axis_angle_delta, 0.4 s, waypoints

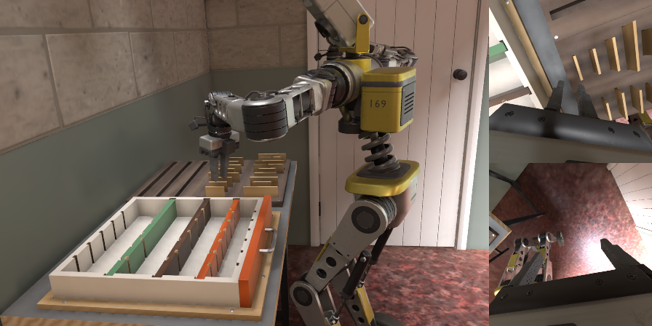R 270 -395 211, 0 0 -100, 0 -100 0, 110. L 290 357 78, 14 -1 -99, -11 -99 0, 26. Base. Camera -431 1212 455, 57 -77 -30, -82 -58 -6

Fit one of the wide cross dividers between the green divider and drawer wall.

right position: 0.0 0.0 0.0
left position: 6.1 -12.4 -1.4; rotation: 0.02 -0.15 0.99 28.8
base: 0.0 0.0 0.0
